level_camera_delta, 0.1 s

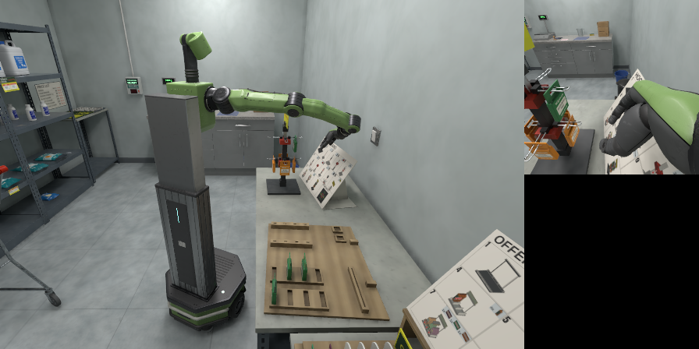R 323 437 1329, -56 82 13, 21 -1 98, 16, tips 15 24 125, 15 67 126, 6 43 74, -10 40 66. Base. Camera 1579, 0 42 91, 100 -1 0

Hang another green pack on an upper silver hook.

R526506463495505486493t500505499i500495499m500500499r500500500 B500500500
